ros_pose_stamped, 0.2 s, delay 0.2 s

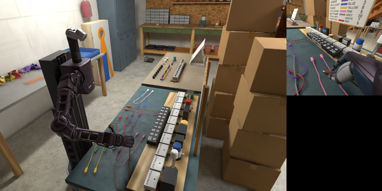R 468 -321 74, -16 52 -84, 95 30 0, 1, tips 12 30 104, 15 48 105, 6 38 53, -8 35 48, -18 35 43. Base. Camera 701 -1063 838, -16 85 -50, 99 17 -2
pose: {position: {x: 0.4679, y: -0.3208, z: 0.0738}, orientation: {x: -0.569, y: -0.772, z: -0.166, w: 0.228}}
gripper: {position: 0.0007}
thumb: {thumb_x: 0.0124, thumb_y: 0.0297, thumb_z: 0.1041}
index: {index_x: 0.0147, index_y: 0.0483, index_z: 0.1051}
middle: {middle_x: 0.0055, middle_y: 0.0376, middle_z: 0.0530}
ring: {ring_x: -0.0082, ring_y: 0.0345, ring_z: 0.0480}
little: {little_x: -0.0182, little_y: 0.0347, little_z: 0.0434}
base: {forward: 0.0000, left: 0.0000, turn_left: 0.000}

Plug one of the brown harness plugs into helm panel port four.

pose: {position: {x: 0.5003, y: -0.2659, z: 0.1095}, orientation: {x: -0.520, y: -0.840, z: -0.084, w: 0.133}}
gripper: {position: 0.0000}
thumb: {thumb_x: 0.0153, thumb_y: 0.0455, thumb_z: 0.0981}
index: {index_x: 0.0156, index_y: 0.0342, index_z: 0.0987}
middle: {middle_x: 0.0055, middle_y: 0.0375, middle_z: 0.0522}
ring: {ring_x: -0.0090, ring_y: 0.0353, ring_z: 0.0472}
little: {little_x: -0.0177, little_y: 0.0339, little_z: 0.0439}
